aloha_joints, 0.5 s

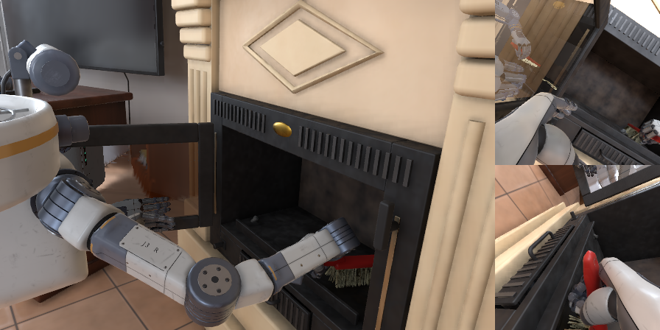R joints 50 57 -36 65 106 -73 -102, 535 -334 49, 48 2 -88, 8 100 6, 0, tips 15 45 123, 20 51 125, 4 48 123, -12 46 121, -28 52 109. L joints -45 15 -13 132 -40 9 110, 313 37 54, 49 -85 -18, -85 -42 -31, 96, tips 15 12 123, 21 -106 124, 4 -106 125, -13 -107 122, -28 -104 102. Torso joints 22. Camera -77 -804 556, 61 73 -31, 78 -63 4
[-0.785, 0.258, -0.224, 2.309, -0.693, 0.164, 1.915, 1.00, 0.015, 0.012, 0.123, 0.021, -0.106, 0.124, 0.004, -0.106, 0.125, -0.013, -0.107, 0.122, -0.028, -0.104, 0.102, 0.877, 1.000, -0.623, 1.133, 1.842, -1.276, -1.783, 0.00, 0.015, 0.045, 0.123, 0.020, 0.051, 0.125, 0.004, 0.048, 0.123, -0.012, 0.046, 0.121, -0.028, 0.052, 0.109, 0.022]

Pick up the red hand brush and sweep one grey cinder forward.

[-0.785, 0.258, -0.224, 2.309, -0.693, 0.164, 1.915, 1.00, 0.015, 0.012, 0.123, 0.021, -0.106, 0.124, 0.004, -0.106, 0.125, -0.013, -0.107, 0.122, -0.028, -0.104, 0.102, 1.048, 0.847, -0.679, 0.882, 1.825, -1.603, -2.117, 0.00, 0.022, 0.064, 0.114, 0.020, 0.033, 0.115, 0.004, 0.045, 0.121, -0.012, 0.044, 0.120, -0.027, 0.050, 0.108, 0.022]
